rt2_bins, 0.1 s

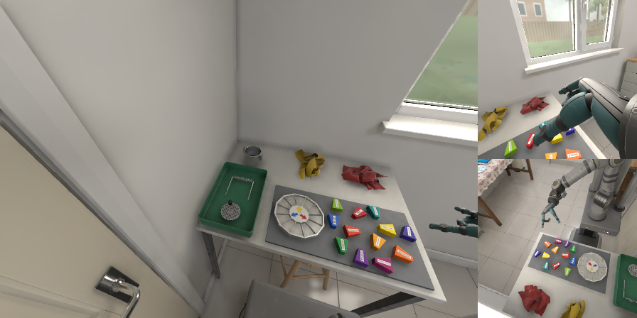R 387 -249 286, 64 49 -59, 66 -74 10, 61, tips 13 -10 103, 13 89 104, 5 38 72. Base. Camera 18 182 704, 70 21 -69, 29 -96 0

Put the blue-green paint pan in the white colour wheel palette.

0 128 128 128 128 128 128 62 128 128 128 128 128 128 128 128 128 128 128 128
